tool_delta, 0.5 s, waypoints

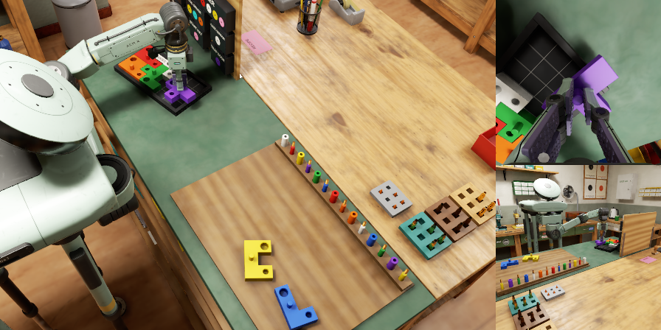R -169 1087 1114, 0 100 -1, 8 -1 -100, 12. Base. Camera 2079, 3 81 59, 100 -4 0

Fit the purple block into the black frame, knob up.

R459437516501500493496 B500500500
